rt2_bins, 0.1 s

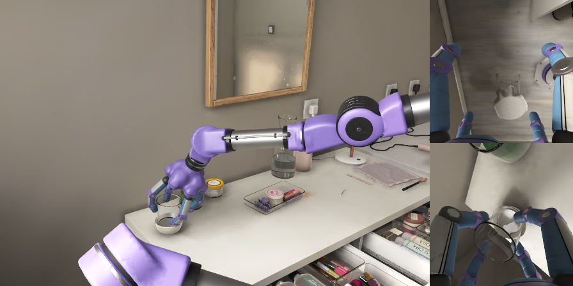R 874 -439 77, 44 -10 -89, -43 85 -31, 72, tips 0 -47 178, 46 0 178, -1 45 178, -47 1 178. L 736 258 136, 0 0 -100, 0 -100 0, 195, tips 0 110 179, 110 0 179, 0 -110 179, -110 0 179. Camera 589 607 692, 13 -93 -35, -99 -15 2

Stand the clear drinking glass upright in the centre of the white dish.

0 128 128 127 128 128 128 180 128 128 128 128 128 128 128 128 128 128 128 128 128 128 128 128 128 128 0 128 128 128 128 128 128 128 128 128 128 128 128
